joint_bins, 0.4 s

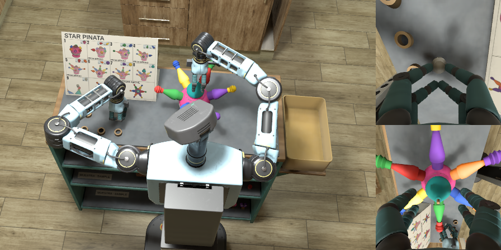R joints 121 9 -103 71 -58 92 56, 487 7 1111, 0 2 -100, -100 -7 0, 81, tips 19 -48 131, 19 49 131, -19 49 131, -19 -48 131. L joints 118 78 -124 118 -88 82 28, 404 338 922, 0 0 -100, 98 -18 0, 19, tips 19 19 130, 19 -17 130, -19 -7 127, -19 7 127. Torso joints 676. Base. Camera -635 45 2566, 53 -1 -85, 5 -100 4

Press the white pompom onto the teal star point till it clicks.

140 179 127 176 128 135 100 182 128 128 128 128 128 128 128 128 128 128 128 128 148 108 154 123 161 160 138 9 128 132 129 128 121 130 128 121 130 128 135 130 128 128 128 128
